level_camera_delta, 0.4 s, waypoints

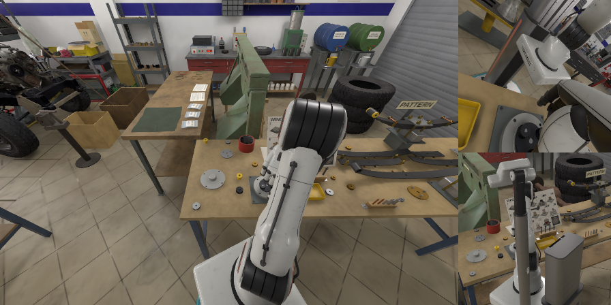R 220 641 463, -10 99 5, -41 1 -91, 99, tips 21 -16 175, 21 148 176, 9 62 105, -14 57 94, -30 55 85. Base. Camera 720, 0 69 73, 100 0 0

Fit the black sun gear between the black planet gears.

R499493500500499500475t500519501i500484502m500500499r500500500l500501499 B500500500
